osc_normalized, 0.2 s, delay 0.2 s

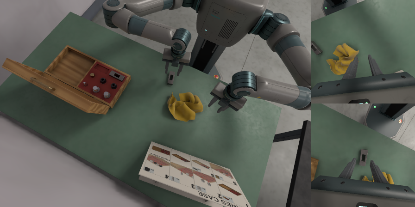R 455 -126 82, 0 0 -100, -27 96 0, 56. L 568 147 140, 0 0 -100, 18 98 0, 40. Base. Camera 940 -22 900, -32 -12 -94, -46 89 4

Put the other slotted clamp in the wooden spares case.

[-0.001, -0.001, -0.103, -0.003, 0.004, 0.003, 0.13, 0.000, 0.000, 0.000, 0.000, 0.000, 0.000, 0.38, 0.000, 0.000, 0.000]
